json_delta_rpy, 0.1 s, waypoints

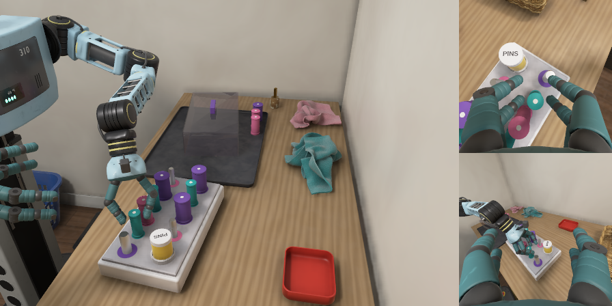R 426 -321 323, 60 76 -26, 74 -65 -17, 112, tips 19 -66 131, 19 66 131, -19 66 131, -19 -66 131. L 487 -164 128, 28 -43 -86, -84 -54 0, 37, tips 19 26 131, 19 -27 131, -19 -26 131, -19 26 131. Base. Camera 864 -713 682, -23 82 -53, 96 27 -1

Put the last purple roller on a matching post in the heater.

{"right": {"position": {"x": 0.0, "y": 0.1, "z": 0.0}}, "left": {"position": {"x": 1.0, "y": 3.6, "z": 24.8}, "rotation": {"roll": -0.2, "pitch": 0.0, "yaw": 0.9}, "thumb": {"thumb_x": 0.0, "thumb_y": 0.1, "thumb_z": 0.0}, "index": {"index_x": 0.0, "index_y": -0.1, "index_z": -0.1}, "middle": {"middle_x": 0.0, "middle_y": -0.7, "middle_z": 0.0}, "ring": {"ring_x": 0.0, "ring_y": 0.6, "ring_z": 0.1}}, "base": {"forward": -0.2, "left": -0.3, "turn_left": 0.0}}
